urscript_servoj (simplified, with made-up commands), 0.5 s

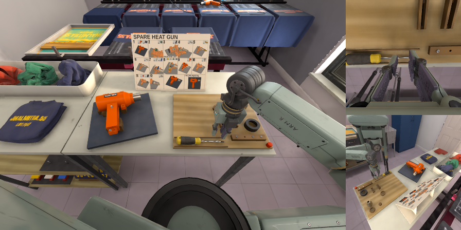R joints 75 93 -75 133 -78 97 41, 569 -46 76, 2 2 -100, 31 -95 -1, 24. Torso joints 610. Base. Head 20 50. Camera 228 26 535, 60 22 -77, 34 -94 0
servoj([1.3053, 1.6255, -1.3026, 2.3160, -1.3573, 1.7010, 0.7156])
rq_move(203)
set_torso([0.610])
set_base([0.000, 0.000, 0.0000])
set_head([0.3485, 0.8733])

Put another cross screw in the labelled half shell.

servoj([1.4213, 1.6517, -1.3739, 2.1649, -1.3959, 1.6893, 0.3930])
set_base([0.000, 0.000, -0.0001])
